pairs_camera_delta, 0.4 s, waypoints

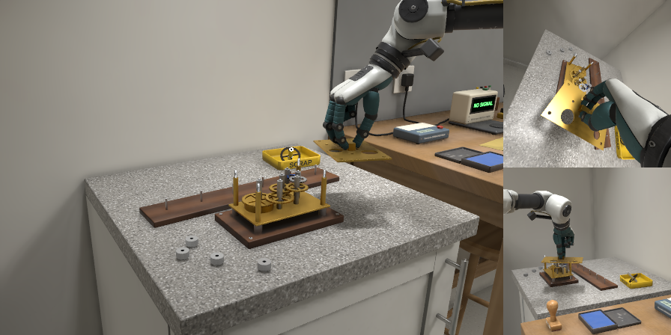R 183 -48 821, 0 94 33, -99 5 -15, 9, tips 16 37 123, 23 61 125, 6 61 124, -10 43 56, -22 42 50. Base. Camera 1227, 0 -95 -32

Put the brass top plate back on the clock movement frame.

position x=-60 y=+7 z=-24 rotation rx=+1.0 ry=+27.6 rz=+10.1 grip=-9 thumb thumb_x=+2 thumb_y=+20 thumb_z=-8 index index_x=-1 index_y=-11 index_z=-4 middle middle_x=+0 middle_y=-11 middle_z=-5 ring ring_x=+0 ring_y=+0 ring_z=+0 little little_x=+1 little_y=-1 little_z=+1 | base forward=+0 left=+0 turn_left=+0.0
